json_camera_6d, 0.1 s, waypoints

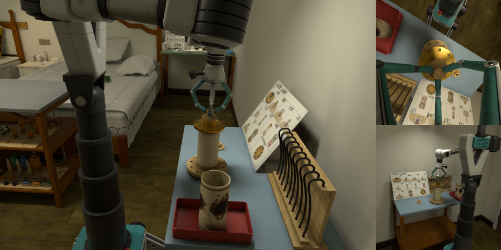R 77 -24 975, -6 89 46, 8 -45 89, 25, tips 0 -20 167, 16 8 168, -17 9 168. Base. Camera 601, 2 -91 -42
{"arm": {"position": [0.077, -0.024, 0.975], "rotation": [-0.995, -0.089, 0.046, 0.082, -0.453, 0.888], "gripper": 0.025, "thumb": [0.000, -0.020, 0.167], "index": [0.016, 0.008, 0.168], "middle": [-0.017, 0.009, 0.168]}, "base": [0.000, 0.000, 0.000]}

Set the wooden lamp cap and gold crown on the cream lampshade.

{"arm": {"position": [0.077, -0.024, 0.975], "rotation": [-0.994, -0.095, 0.044, 0.082, -0.445, 0.892], "gripper": 0.040, "thumb": [0.000, -0.026, 0.167], "index": [0.023, 0.013, 0.168], "middle": [-0.024, 0.013, 0.167]}, "base": [0.000, -0.001, 0.000]}
